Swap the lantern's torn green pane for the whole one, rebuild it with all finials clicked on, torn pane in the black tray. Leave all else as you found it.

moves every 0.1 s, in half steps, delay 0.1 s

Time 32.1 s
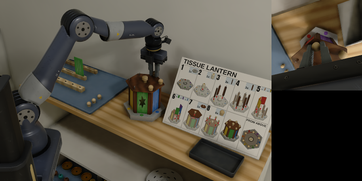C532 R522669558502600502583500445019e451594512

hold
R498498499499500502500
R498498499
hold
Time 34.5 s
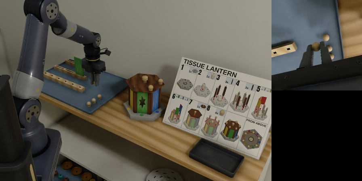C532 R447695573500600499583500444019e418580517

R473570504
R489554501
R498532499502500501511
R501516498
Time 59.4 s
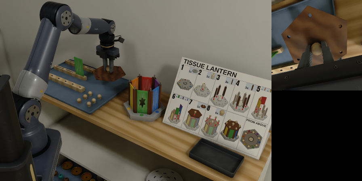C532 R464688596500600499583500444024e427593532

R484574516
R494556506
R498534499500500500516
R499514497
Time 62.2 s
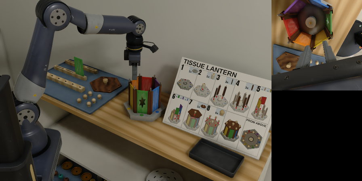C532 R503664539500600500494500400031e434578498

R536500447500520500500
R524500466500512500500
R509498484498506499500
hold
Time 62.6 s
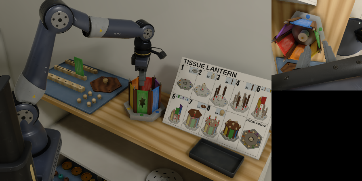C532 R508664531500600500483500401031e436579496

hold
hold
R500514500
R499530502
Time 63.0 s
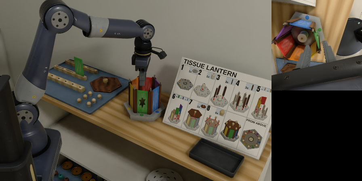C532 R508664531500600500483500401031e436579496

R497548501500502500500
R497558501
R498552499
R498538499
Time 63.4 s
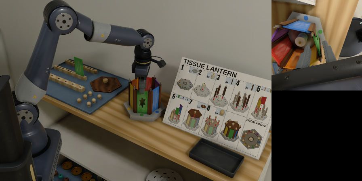C532 R508675531500600500482500402031e439581497

R498518499
hold
hold
R500498500500502500468
hold
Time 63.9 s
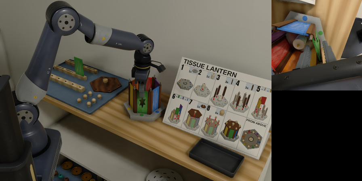C532 R508679531500600500482500402031e440582498

hold
hold
hold
hold
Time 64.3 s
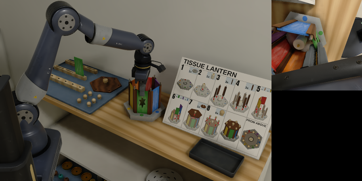C532 R508678531500600500482500402003e441582498

hold
hold
R498484499
R498464499
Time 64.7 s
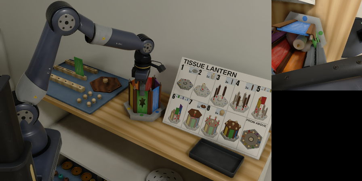C532 R508677531500600500482500402003e440581498

R498438499
R498418499
R498408499
R498408499
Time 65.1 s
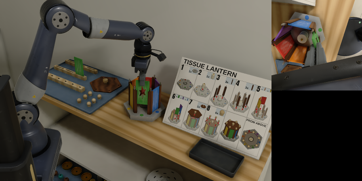C532 R508664531500600500482500402003e437579496

R498408499
R498412499
R498432499
R498456499
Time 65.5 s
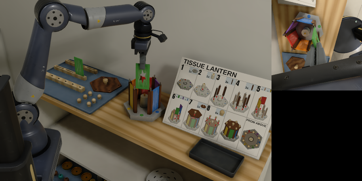C532 R508643531500600500482500402003e432577494

R498478499
hold
hold
hold
hold
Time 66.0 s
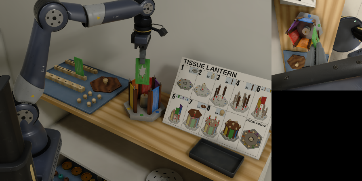C532 R508640531500600500482500402003e432577494

R510500489498494499500
R525500475496490499500
R546498454493482496500
R565498437489474494500
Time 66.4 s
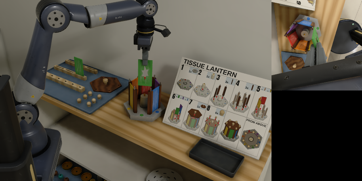C532 R512640527501600498487498401003e434577494

R576504428487472494500
R579510425485472493500
R573516431485472493500
R564522439487472496500
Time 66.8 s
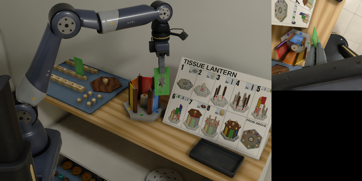C532 R530643510507599488511488401003e446583492

R564532439485470493500
R569540436485470493500
R570544432485468493500
R572544433485468493500
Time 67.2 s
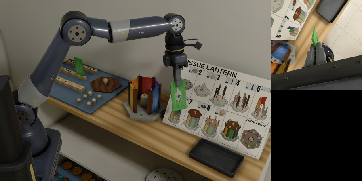C532 R543650498513597481530478407003e452587490

R573546431485468493500
R575546432484468493500
R575546432486468491500
R574544434486468491500
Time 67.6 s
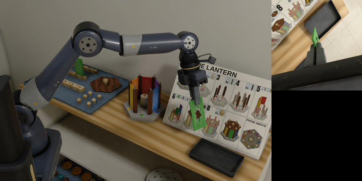C532 R561661481523594475552466422003e464597485

R575546432485468493500
R572544435485468493500
R568544440485470493500
R558544452487472494500
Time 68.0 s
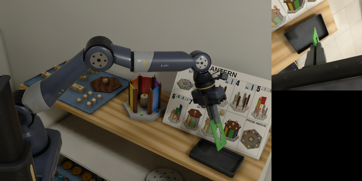C532 R575670468532591472566458438003e471606481

R537554470493484496500
R517562487497494497500
R503552497
R500532500
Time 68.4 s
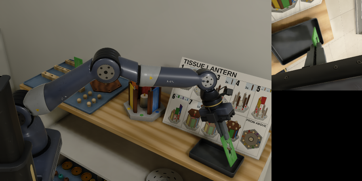C532 R583683462537588471571453447003e478615478

R497514501
hold
hold
hold
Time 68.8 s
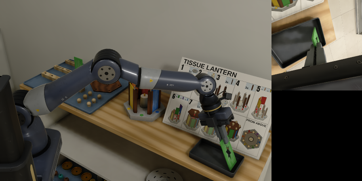C532 R582685462537588471571453447003e478616478

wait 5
R497506501501500498533
R495516503
R481532513
R469544526
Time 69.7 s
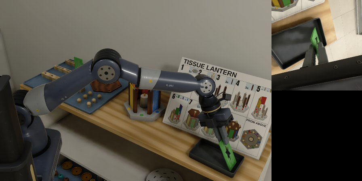C532 R582688462538588472570453447018e477615478

R466550527
R472550520
R480544515
R484534511
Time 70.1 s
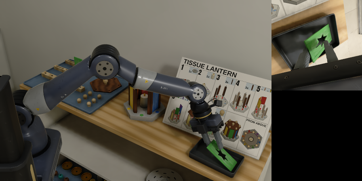C532 R576698467538588472570453447036e476613480

R484524510
R486514510
R487502508
R487496508
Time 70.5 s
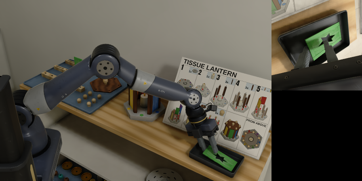C532 R573704469538588472570453447036e476613482

R492494506
hold
hold
hold
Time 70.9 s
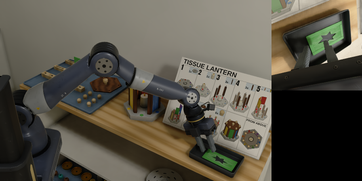C532 R572704470538588472570453447036e475611482

R494484504503500505500
R489466509506500508500
R475442519510502514500
R462428534511506516500
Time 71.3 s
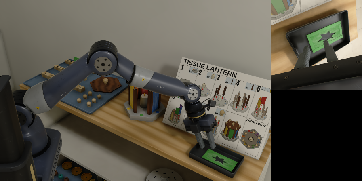C532 R569697472532591475573460444036e473608482

R448428550511512510500
R436438561509520505500
R430442566508524502500
R429444569506524502500
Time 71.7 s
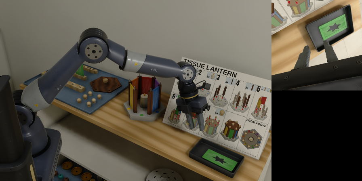C532 R557683485525594478566467433036e464597486

R427444569506524502500
R427442569506522502500
R430444568506522502500
R429444569508524502500
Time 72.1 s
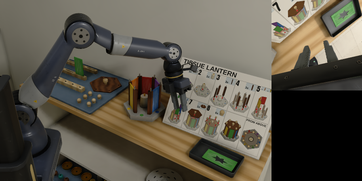C532 R543672498521595478556470423036e455590490

R427452569508524502500
R424458572506522502500
R423470576506522502500
R420480579508524501500
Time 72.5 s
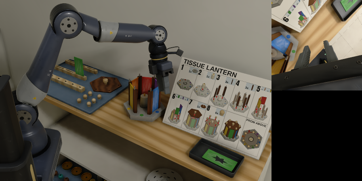C532 R526661516516597479540475412036e441582496

R420492579508524502500
R420496579506522502500
R420500579506522502500
R418500578508522502500
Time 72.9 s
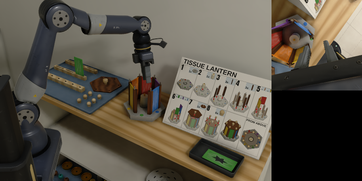C532 R511660531513597481526478406036e435579499

R418500578508522502500
R420500579508522502500
R420500579506520502500
R420498579506520502500
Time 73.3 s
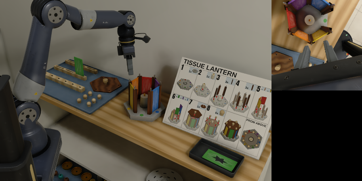C532 R491660550509598484508483402036e427577504

R422498578508522502500
R421498580508524502500
R420498579508524502500
R420498579508522502500
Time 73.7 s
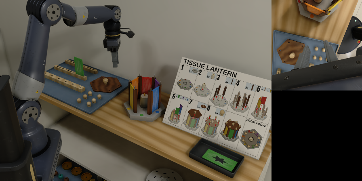C532 R476660566506599487493487401036e423578509

R420498577508522502500
R420496577508522501500
R420496579508522501500
R422498578506522502500
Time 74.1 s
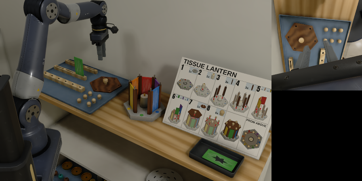C532 R456659585503600492474493404036e418580517

R422498578506522502500
R420496579508522502500
R420496577508522502500
R423496576508522502500
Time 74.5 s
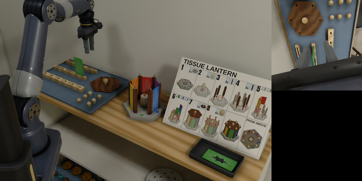C532 R439659603501600495458496409036e413584526

R425498575508520502500
R429498569506520502500
R447498552504514501500
R467498531504508501500
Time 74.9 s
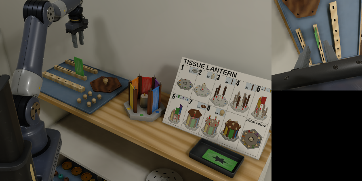C532 R426659616500600498447499415036e410589534

R486496512504504501500
R495498503502502501500
R501498498
hold
hold
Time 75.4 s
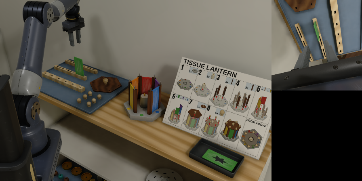C532 R423659619500600500444500417036e408591537

hold
R503498497
R504498495
hold
hold
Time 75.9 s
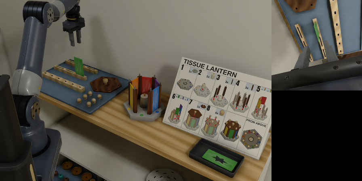C532 R423658619500600500444500417036e408591536

hold
R502508494
R506520489500502500500
R507536492
R504548495
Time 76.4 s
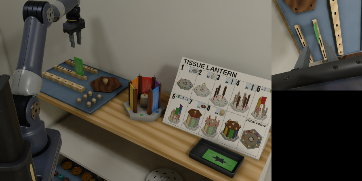C532 R424662618500600500444500417036e409591536

R501556496
R501556498
R501554498
R501552498
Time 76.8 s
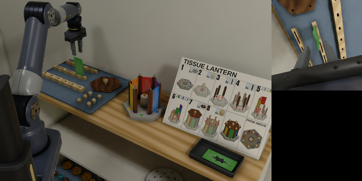C532 R424672618500600500444500417036e409592537

R499542497
R501528498
R501514498
hold
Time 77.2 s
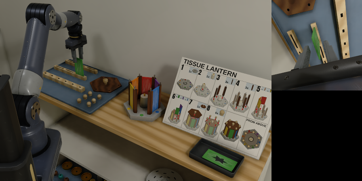C532 R424682618500600500444500417036e409594540

hold
R501498498500500500464
hold
hold
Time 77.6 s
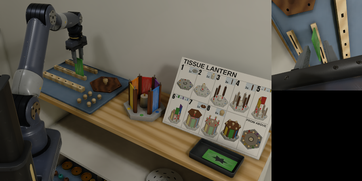C532 R424683618500600500444500417028e409594540

hold
hold
hold
hold
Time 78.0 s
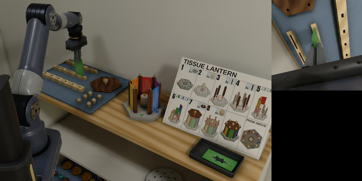C532 R424683618500600500444500417003e409594540

hold
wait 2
R499480497
R499462497
R501456498
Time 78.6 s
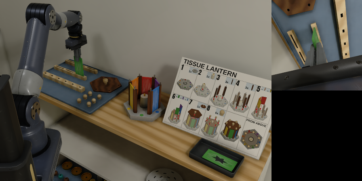C532 R424680618500600500444500417003e409594539

R501460498
R501476498
hold
R501498498
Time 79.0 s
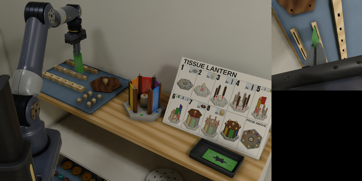C532 R424674618500600500444500417003e409592538

hold
R501498496
R510492489
R523484476500496500500
R541474457500494500500
R557464441500492500500
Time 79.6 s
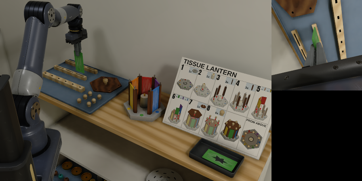C532 R426672615500600500445500417003e410591536

R566456433500490500500
R570454428500488500500
R572456427500488500500
R570456426500490500500
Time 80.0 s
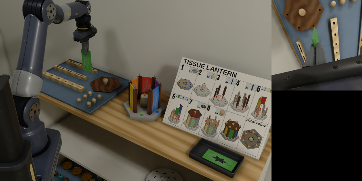C532 R442662600499600501452500412003e415581521

R570456426499490497500
R570456426499490497500
R570456428498490499500
R570456428498490499500
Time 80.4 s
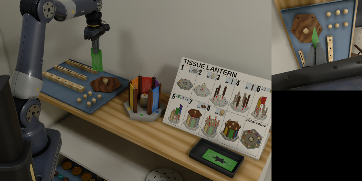C532 R457653584500600501459500409003e417577510

R572456429500488500500
R570458428500488500500
R573464425498488499500
R573470423499488497500
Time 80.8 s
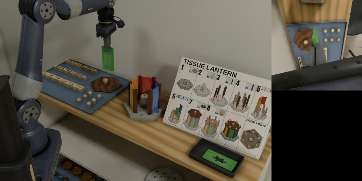C532 R472644568499600501467501406003e420575502

R576480422501490498500
R575490424500490500500
R576496422498490499500
R576500422498490499500
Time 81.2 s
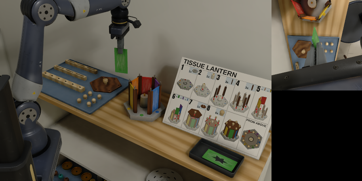C532 R489640551499600501475501403003e424575497

R573502425498490499500
R569502430499490497500
R551502445
R535500463500496500500
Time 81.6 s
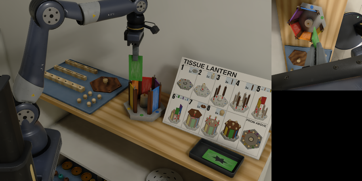C532 R504641536500600501482501402003e431576494

R523500476
R516500484
R508500490
hold
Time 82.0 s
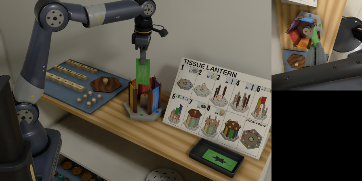C532 R509641531499600501484501401003e433577494

hold
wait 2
R497498501
R497498503
hold
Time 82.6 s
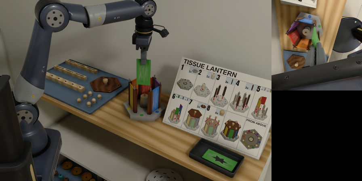C532 R509641531500600501483501401003e433577494

R497500501
hold
hold
R496510499
R494524498499500497500
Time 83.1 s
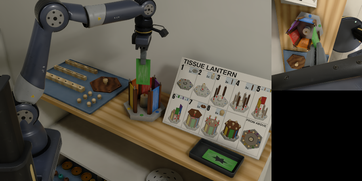C532 R509641531500600501483501401003e433577494

R496530499
R498530499
R500528500
R498522499
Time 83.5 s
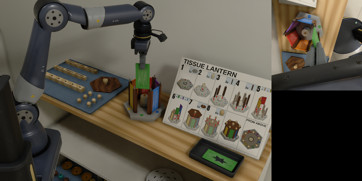C532 R508647531501600500484500401003e432577494

R498510499
hold
hold
hold
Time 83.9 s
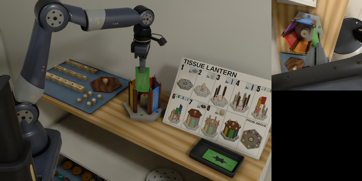C532 R508650531501600500483500401003e433577494

R500514500
R499532502
R499554502
R500568500
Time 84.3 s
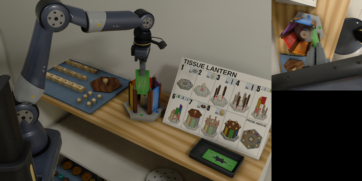C532 R508657531501600500483500401003e434578495

R500576500
R498578499
R497566501
R499552502
